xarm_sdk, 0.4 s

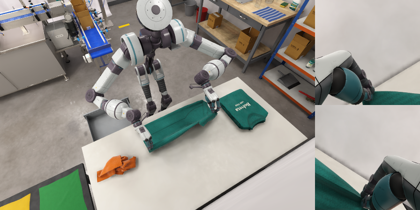R 704 -363 941, 50 -1 -87, 87 0 50, 0, tips 21 45 154, 30 61 155, 7 63 154. L 718 143 1063, 50 1 -87, -87 -1 -50, 0, tips 20 -51 154, 31 -59 154, 5 -64 155. Base. Camera 1179 -477 2094, -54 23 -81, 44 89 -5
right.set_servo_cartesian([704.1, -362.6, 940.7, 150.3, 0.4, 89.9])
right.set_gripper_position(0)
right.move_thumb(20.8, 45.3, 153.9)
right.move_index(30.3, 61.4, 154.6)
right.move_middle(6.6, 63.0, 153.8)
left.set_servo_cartesian([717.9, 143.0, 1063.4, -150.2, 0.1, -89.4])
left.set_gripper_position(0)
left.move_thumb(19.7, -50.6, 154.3)
left.move_index(30.5, -59.2, 153.8)
left.move_middle(5.5, -63.6, 154.5)
base.move(0.0, 0.0, 0.0)

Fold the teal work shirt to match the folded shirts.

right.set_servo_cartesian([718.6, -360.6, 924.3, 150.3, 0.4, 89.9])
right.set_gripper_position(1)
right.move_thumb(25.7, 84.5, 136.2)
right.move_index(27.9, 36.6, 142.6)
right.move_middle(6.7, 53.2, 148.6)
left.set_servo_cartesian([733.6, 148.2, 1046.7, -150.7, 0.1, -89.4])
left.move_thumb(26.5, -91.0, 135.8)
left.move_index(27.7, -36.5, 142.7)
left.move_middle(6.8, -51.2, 148.1)
base.move(0.0, -0.1, 0.0)
